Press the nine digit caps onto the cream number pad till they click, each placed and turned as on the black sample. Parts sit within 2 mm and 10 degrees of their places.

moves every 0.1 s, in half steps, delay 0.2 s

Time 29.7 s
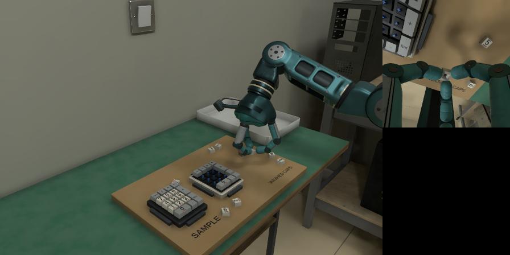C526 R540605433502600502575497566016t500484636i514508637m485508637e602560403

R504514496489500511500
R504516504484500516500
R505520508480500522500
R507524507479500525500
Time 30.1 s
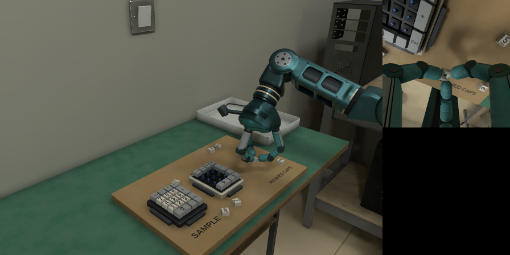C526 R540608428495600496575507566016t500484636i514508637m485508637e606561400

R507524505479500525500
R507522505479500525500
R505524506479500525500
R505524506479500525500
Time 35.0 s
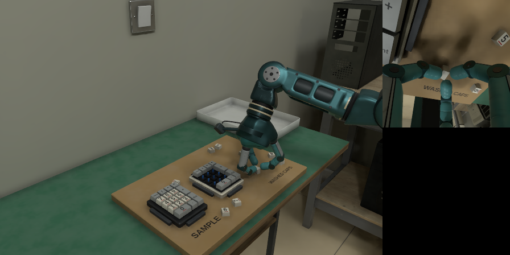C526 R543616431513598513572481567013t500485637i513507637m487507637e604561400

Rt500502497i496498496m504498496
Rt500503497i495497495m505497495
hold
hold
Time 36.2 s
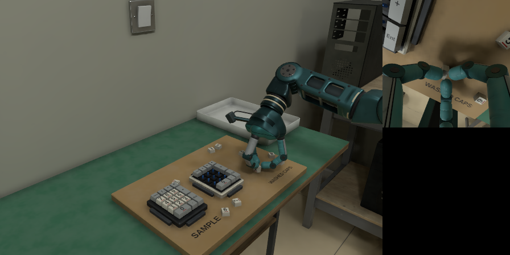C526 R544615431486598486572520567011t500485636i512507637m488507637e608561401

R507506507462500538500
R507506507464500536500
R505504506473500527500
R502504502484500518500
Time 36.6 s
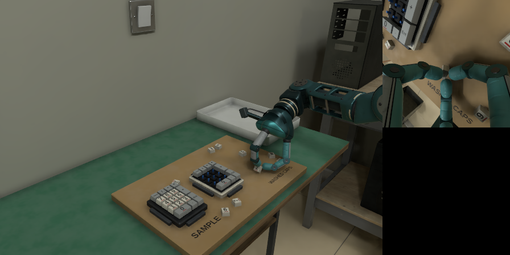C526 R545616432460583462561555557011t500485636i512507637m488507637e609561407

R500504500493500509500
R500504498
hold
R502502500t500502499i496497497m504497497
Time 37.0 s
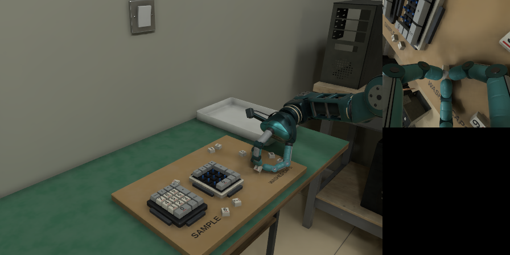C526 R545617433450573453554568550011t500485636i512507637m488507637e608559413

Rt500501500i499499499m501499499
R504502504t500499500i501500500m499500500
R504500504t500498500i501501500m499501500
R505498506t500499500i501500500m499500500
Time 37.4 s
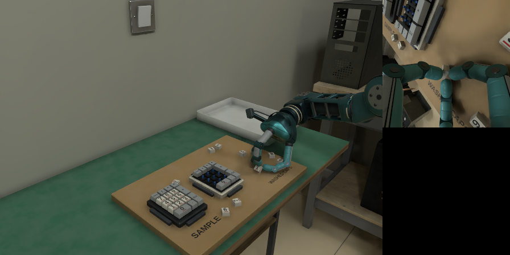C526 R545617432450573453554568550011t500485637i512507637m488507637e608559413

R505498506i501501500m499501500
R505496506t500498500i503502500m497502500
R504494504t500492500i508505500m492504500
R502488502502500498500t500498500i502501500m498501500
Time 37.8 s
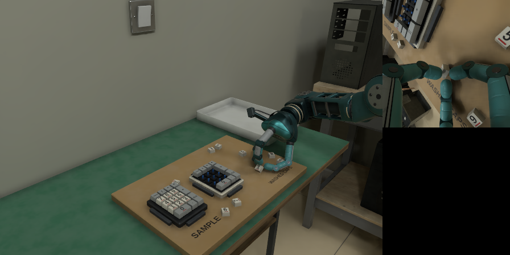C526 R546616433450573453554568550013t500484637i512507637m487507637e608559414

R500482498514500484500t500497500i504502500m497502500
R498476496527500471500
R495476494534500462500
R493482495536500462500
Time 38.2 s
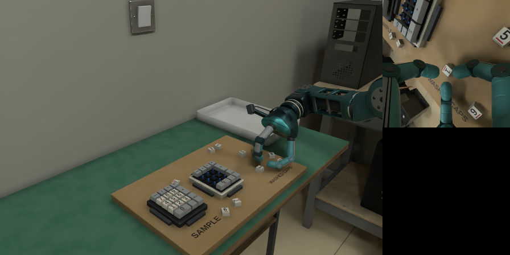C526 R547614434456580458558561554024t500479637i518510637m483510637e609559411

R493486495536500462500
R495488494534500462500
R494488497534500462500
R496488496532500466500
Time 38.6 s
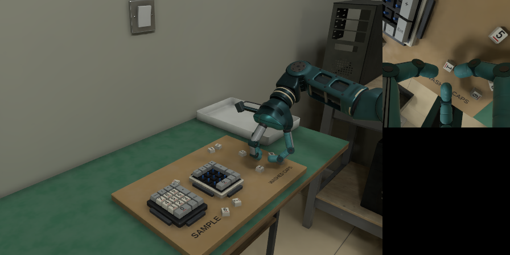C526 R546611433481596481571527565027t500478637i519511637m481511637e609561403

R496490496522500477500
R498496498509500491500
R500500500
hold
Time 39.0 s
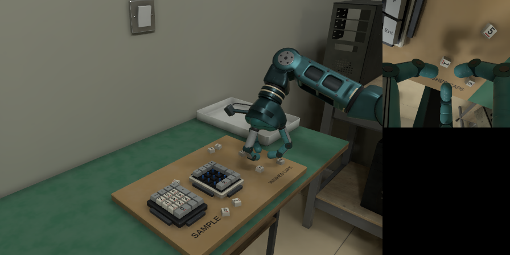C526 R546609433500600499573501568027t500478637i519511637m481511637e607561401

hold
hold
R500500500500506500500
R500500500500516500500
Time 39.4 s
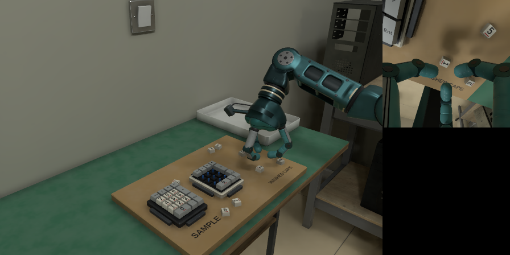C526 R546609433501600500573500568027t500478637i519511637m481511637e607561401

R500500500500532500500
R500500498500546500500
R500502498500560500500
R498502498502568502500
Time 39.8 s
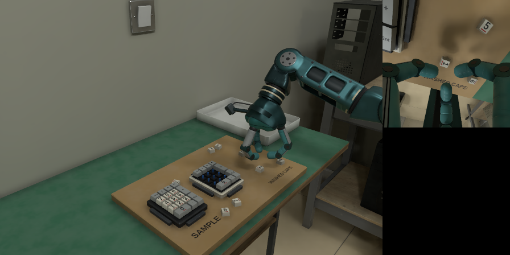C526 R546609433501600499583500556027t500478637i519511637m481511637e608561400

R498502498502570502500
R498502496500568502500
R498502498500564500500
R498504498500556500500
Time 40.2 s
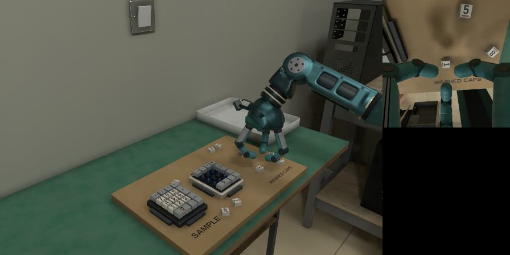C526 R546609433500600500598500518027t500478637i519511637m481511637e613562395

R498506498502540500500
R500508498500524500500
R500506500500512500500
R502504500
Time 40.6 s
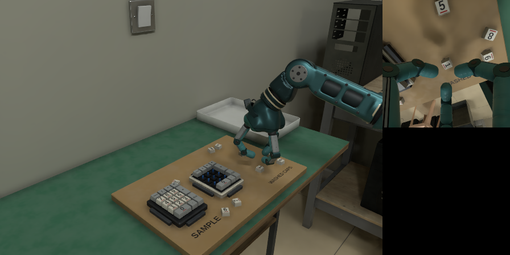C526 R545610433500600500597500477027t500478637i519511637m481511637e616562392

hold
R500502500
hold
hold
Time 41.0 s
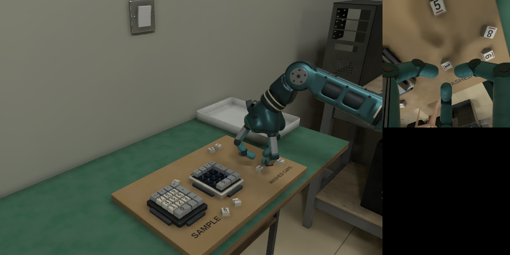C526 R546611433500600500596500473027t500478637i519511637m481511637e617562392

R500512500
R500524498
R502530498
R502526500t500501500i499500500m501500500
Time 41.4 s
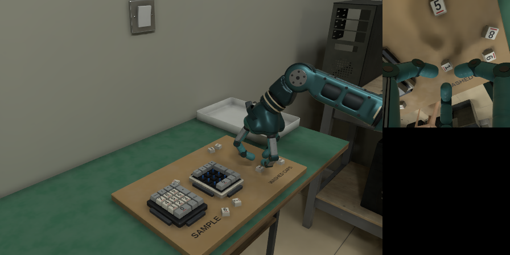C526 R545612433500600500596500474027t500478637i519511637m481511637e617562392

R500518500i498499500
R500512500t500501500
Rt500501500
hold
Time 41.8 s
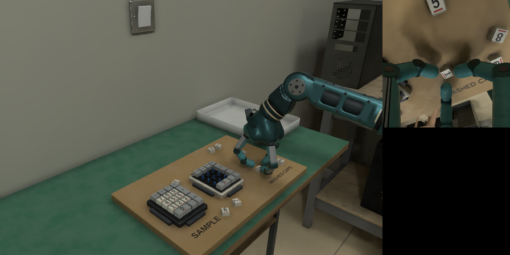C526 R546617433500600500596500474025t500479637i518511637m482510637e617562391

R500500500
Rt500505500i495497500m505497500
hold
Rt500504500i495497500m505497500
Rt500504500i495497500m505497500
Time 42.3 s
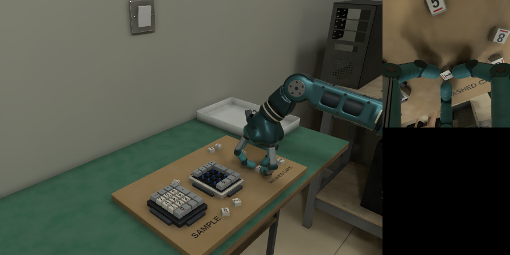C526 R546618433500600500596500474022t500481637i516509637m483510637e617562391

Rt500501499i497498498m503498498
Rt500502497i495497495m505497495
Ri495497495
Rt500503497
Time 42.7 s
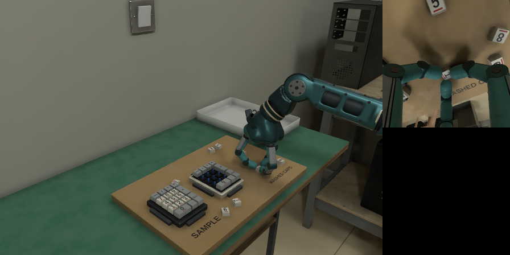C526 R546618433500600500596500474015t500484637i513507638m486508638e617562391

Rt500504498m506496496
Ri494496496
Rt500505497i493496495m507496495
R500496500m508495495
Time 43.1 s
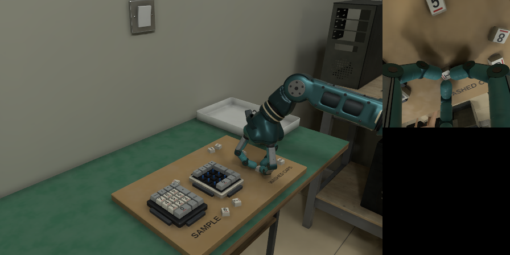C526 R546618433500600500596500474015t500484636i513507636m486508637e617562391

R500486500t500506496i492495494m509495494
R496474498502496500500
R491462493502488500500t500507495i490494493m510494492
R480460486500470500500
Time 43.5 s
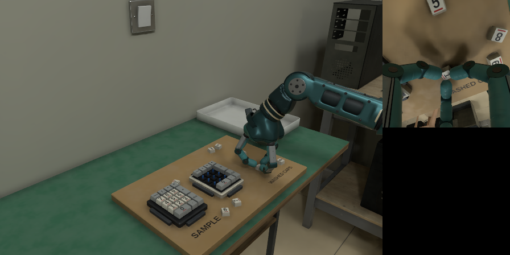C526 R546617433500600500596500474015t500484636i513507636m486508637e617562391

R467464477498452500500t500508495i489493492m511493491
R452474469500434500500
R443486462500420500500t500509494i488493491m512492490
R439494458500412500500
